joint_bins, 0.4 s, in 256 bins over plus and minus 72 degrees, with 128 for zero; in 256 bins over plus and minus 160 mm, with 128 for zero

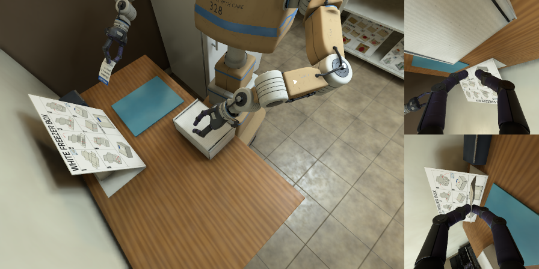R joints 56 85 -68 126 -19 -32 -78, 489 -392 1015, 86 12 -49, -49 3 -87, 0, tips 0 -8 145, 0 4 146. L joints 73 34 -61 81 -63 -2 -23, 544 129 980, 35 -61 -71, 87 50 0, 12, tips 0 15 146, 0 -14 147. Torso joints 507. Base. Camera 780 377 1574, -33 -32 -89, -57 82 -8

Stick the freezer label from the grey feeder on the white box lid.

141 98 122 133 109 107 139 0 128 128 128 128 128 128 128 128 128 128 128 128 128 25 128 128 128 128 128 128 129 128 128 128
